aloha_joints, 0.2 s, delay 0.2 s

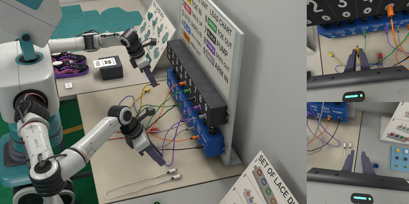R joints 128 88 -120 127 -104 73 -138, 450 -379 1021, 50 -1 -87, -2 -100 0, 26. L joints 76 22 -61 94 57 -103 58, 567 95 1024, 39 -1 -92, -3 -100 0, 13. Torso joints 382. Base. Camera 144 -1413 2047, 22 78 -58, 96 -28 -2
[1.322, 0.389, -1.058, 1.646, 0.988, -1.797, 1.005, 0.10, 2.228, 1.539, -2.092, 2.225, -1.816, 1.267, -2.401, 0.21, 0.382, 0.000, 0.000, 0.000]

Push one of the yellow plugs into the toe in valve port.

[1.225, 0.469, -1.110, 1.736, 0.831, -1.645, 1.025, 0.00, 2.228, 1.540, -2.091, 2.226, -1.816, 1.268, -2.401, 0.21, 0.382, 0.000, 0.000, 0.000]
